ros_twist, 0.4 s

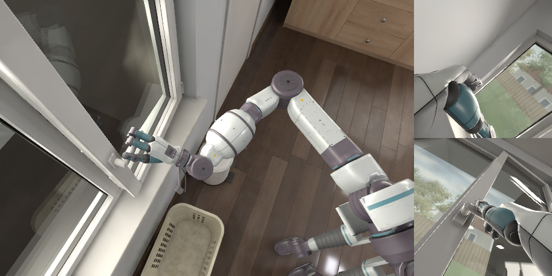R 757 -655 1227, 77 -61 -18, 14 -12 98, 0, tips 84 119 97, 32 79 116, 7 79 121. L 654 93 1482, 32 -94 -14, -95 -31 -7, 119, tips 21 14 152, 30 -130 154, 6 -130 154. Camera 660 -251 2005, -18 -39 -90, -94 35 4

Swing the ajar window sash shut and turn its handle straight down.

right_twist: {linear: {x: 0.059, y: -0.049, z: 0.000}, angular: {x: 0.00, y: 0.00, z: -0.17}}
right_gripper: {position: 0.000}
right_thumb: {thumb_x: 0.000, thumb_y: 0.000, thumb_z: 0.000}
right_index: {index_x: 0.000, index_y: 0.000, index_z: 0.000}
right_middle: {middle_x: 0.000, middle_y: -0.004, middle_z: -0.004}
left_twist: {linear: {x: 0.000, y: 0.000, z: 0.000}, angular: {x: 0.00, y: 0.00, z: 0.00}}
left_gripper: {position: 0.119}
left_thumb: {thumb_x: 0.000, thumb_y: 0.000, thumb_z: 0.000}
left_index: {index_x: 0.000, index_y: 0.000, index_z: 0.000}
left_middle: {middle_x: 0.000, middle_y: 0.000, middle_z: 0.000}
